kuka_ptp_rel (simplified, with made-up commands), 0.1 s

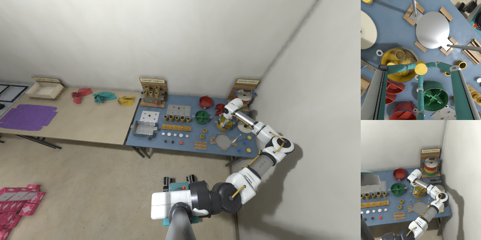R joints 96 64 -106 96 92 -77 -58, 571 -438 122, 0 3 -100, 2 100 3, 29, tips 0 -21 197, 19 10 199, -18 9 198. Torso joints 394. Base. Head -4 59. Camera 59 -15 1104, 51 -3 -86, -7 -100 -1

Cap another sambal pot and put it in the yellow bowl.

PTP_REL {A1 -1.07, A2 -0.53, A3 0.46, A4 -3.77, A5 0.34, A6 0.39, A7 -4.93}
GRIP(29.9)
